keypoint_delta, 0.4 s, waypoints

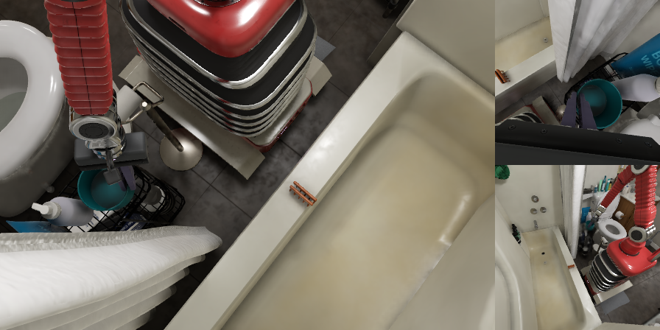R -256 993 97, -2 94 -34, -99 -7 -13, 7. Camera 1749, 0 99 14, 100 0 0

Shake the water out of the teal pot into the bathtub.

R499445501493499499506500500
